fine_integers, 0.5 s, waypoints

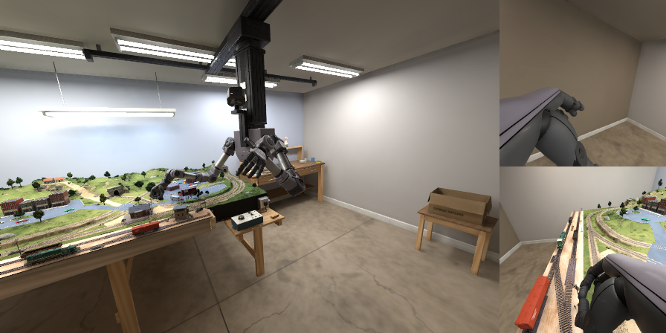R 646 -383 151, 30 55 -78, 83 -56 -8, 0, tips 15 40 108, 21 51 109, 5 44 71, -11 41 62, -27 38 57. L 568 432 427, 73 -22 -65, -51 -81 -30, 96, tips 15 12 123, 26 -105 124, 5 -106 125, -16 -106 122, -40 -102 103. Base. Camera 988 891 566, -70 -68 -19, -69 72 -6
64577,-38253,15132,-23579,-12086,-7691,0,1526,3966,10753,2125,5136,10903,500,4381,7056,-1145,4084,6235,-2712,3773,5681,56795,43212,42736,-26444,9590,-12855,9600,1501,1196,12309,2592,-10542,12444,500,-10618,12530,-1612,-10637,12167,-3972,-10202,10318,0,0,0

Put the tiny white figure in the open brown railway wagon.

65173,-34824,3459,-21406,-15806,-5439,160,1524,3504,10854,2126,5800,11003,500,4380,7411,-1144,3976,6541,-2712,3773,5936,56784,43212,42760,-26436,9595,-12855,9600,1500,1195,12310,2592,-10540,12445,500,-10616,12531,-1612,-10637,12167,-3972,-10201,10319,-8,3,0
